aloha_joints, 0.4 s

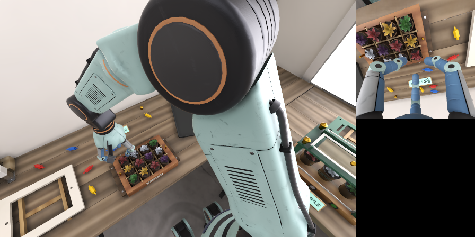R joints -27 17 108 -5 47 -17, 391 204 115, -1 0 -100, 68 74 0, 43, tips 0 -29 147, 26 15 146, -25 15 147. Torso joints 236. Base. Camera 39 171 657, 53 -33 -78, -52 -85 0
[-0.466, 0.302, 1.887, -0.095, 0.812, -0.302, 0.30, 0.000, -0.029, 0.147, 0.026, 0.015, 0.146, -0.025, 0.015, 0.147, 0.236, 0.000, 0.000, 0.000]

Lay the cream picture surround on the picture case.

[-0.468, 0.304, 1.886, -0.096, 0.813, -0.300, 0.30, 0.000, -0.029, 0.147, 0.026, 0.015, 0.146, -0.026, 0.014, 0.146, 0.236, 0.000, 0.009, 0.000]
